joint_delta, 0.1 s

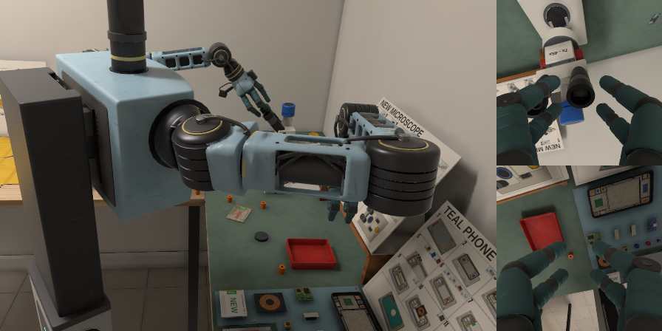R joints 103 61 -106 115 -87 83 8, 432 -237 1028, 0 0 -100, -70 -71 0, 27, tips 19 -21 131, 19 22 131, -19 21 131, -19 -22 131. L joints 63 62 -57 94 -101 57 73, 623 283 1084, 59 -32 -74, 64 75 18, 42, tips 19 30 132, 19 -28 131, -19 -29 132, -19 29 132. Torso joints 770. Base. Camera -235 -712 1530, 57 69 -46, 79 -61 7

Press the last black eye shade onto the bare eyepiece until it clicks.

R500501500501500499500501t500500500i500501500m500500500r500500500 L512549523547535532504528t500513500i500485500m500486500r500514500 B500500500
